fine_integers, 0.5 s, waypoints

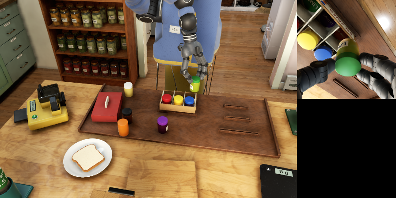R 541 111 1023, 23 22 -95, -75 66 -3, 36, tips 0 -29 176, 15 30 178, -15 29 178. Base. Camera 1587 162 1714, -76 -21 -62, -24 97 -3
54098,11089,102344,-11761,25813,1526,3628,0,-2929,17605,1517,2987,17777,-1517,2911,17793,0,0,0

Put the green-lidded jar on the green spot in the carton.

56420,-1337,100998,-11060,26159,1292,2175,0,-1835,17262,1517,2138,17579,-1517,2097,17612,-4,7,1
